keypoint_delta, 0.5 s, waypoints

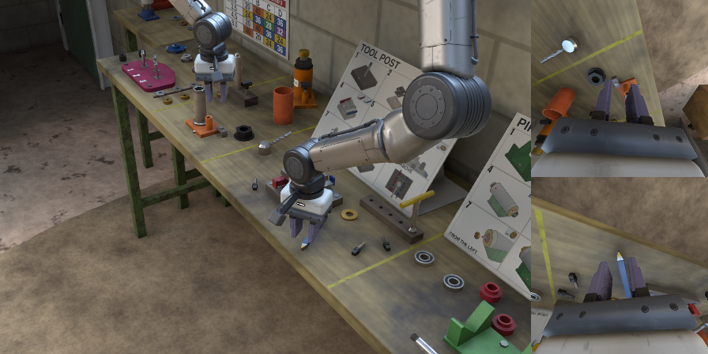R 78 771 969, 0 100 0, -89 0 46, 28. L -131 654 1384, 0 100 1, -100 0 5, 24. Base. Camera 818, 0 55 84, 100 1 0

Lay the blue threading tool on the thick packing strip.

R499533501500500500500500500 L500500500 B500500500
